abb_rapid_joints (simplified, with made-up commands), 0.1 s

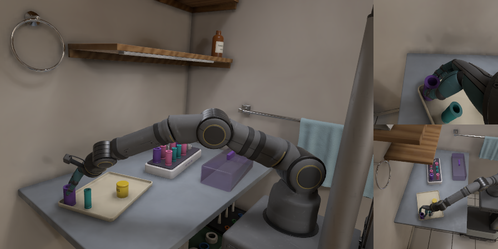R joints -41 60 -11 56 -38 31 113, 648 342 60, 31 44 -84, 81 -58 0, 31, tips 13 16 105, 18 60 105, 3 59 105. Torso joints 532. Base. Camera -79 692 466, 60 -77 -23, -78 -62 6
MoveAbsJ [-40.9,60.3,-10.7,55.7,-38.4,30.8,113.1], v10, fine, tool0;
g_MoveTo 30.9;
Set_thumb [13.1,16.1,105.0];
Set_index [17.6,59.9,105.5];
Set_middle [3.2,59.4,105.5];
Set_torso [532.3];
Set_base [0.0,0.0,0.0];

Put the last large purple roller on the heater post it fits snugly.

MoveAbsJ [-40.8,60.3,-10.5,55.6,-38.3,31.0,112.8], v20, fine, tool0;
g_MoveTo 15.1;
Set_thumb [13.0,27.0,102.1];
Set_index [17.5,53.8,103.7];
Set_middle [3.3,56.5,103.8];
Set_base [0.0,0.1,0.0];
